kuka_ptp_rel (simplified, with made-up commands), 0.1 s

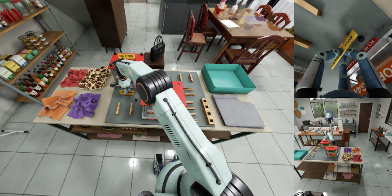R joints -36 59 51 -5 63 37, 524 403 865, 0 1 -100, 100 1 0, 0, tips 0 -10 146, 5 4 146, -5 4 146. Torso joints 270. Base. Camera 43 214 1507, 55 3 -84, 5 -100 0

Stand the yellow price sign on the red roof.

PTP_REL {A1 -0.24, A2 -1.30, A3 -0.15, A4 -0.36, A5 1.41, A6 0.28}
GRIP(19.6)
